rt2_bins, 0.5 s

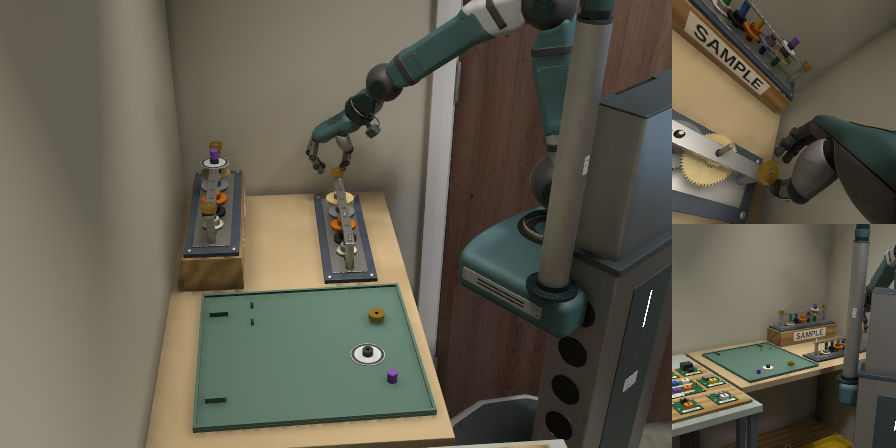R 498 201 889, 10 -13 -99, 81 59 0, 29, tips 7 25 123, 24 69 125, 7 69 125. Base. Camera -690 1230 1641, 65 -57 -49, -66 -75 0

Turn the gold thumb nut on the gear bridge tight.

0 114 127 128 128 128 131 170 133 129 128 128 128 128 128 128 128 128 128 128
